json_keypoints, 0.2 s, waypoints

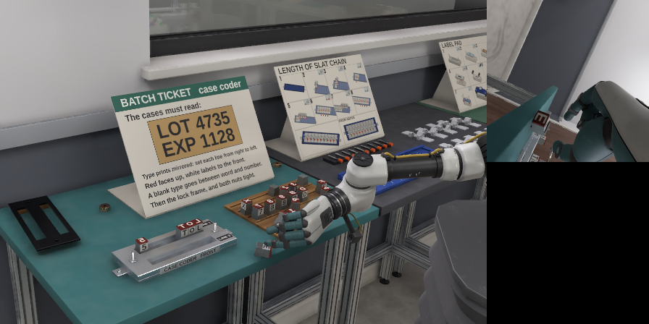R 426 -270 49, 95 8 -30, -8 100 0, 18, tips 15 23 124, 15 70 125, 7 43 74, -9 41 66, -22 39 59. Base. Camera 335 744 637, 14 -91 -38, -98 -17 5
{"arm": {"points": [311.9, -279.2, 84.4, 427.6, -289.4, 48.5, 424.5, -251.0, 48.5], "thumb": [14.9, 23.3, 124.2], "index": [15.3, 70.2, 125.5], "middle": [6.6, 43.4, 74.2], "ring": [-9.5, 40.5, 65.7], "little": [-21.6, 39.0, 59.5]}, "base": [0.0, 0.0, 0.000]}

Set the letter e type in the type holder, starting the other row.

{"arm": {"points": [312.5, -278.8, 78.4, 428.2, -288.9, 42.5, 425.1, -250.6, 42.5], "thumb": [14.8, 23.9, 124.2], "index": [15.4, 70.5, 125.1], "ring": [-9.5, 40.5, 65.8], "little": [-21.5, 39.0, 59.5]}, "base": [0.0, -0.1, 0.000]}
